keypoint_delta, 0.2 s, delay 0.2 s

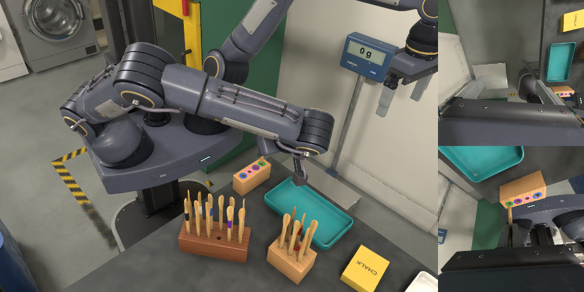R 112 548 629, -26 71 66, -93 0 -37, 6. L 408 433 641, 0 100 0, -85 0 -52, 110. Camera 666, 0 66 75, 100 0 0

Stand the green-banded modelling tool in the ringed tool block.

R500511499493500497505500502 L500500500500500500500500500
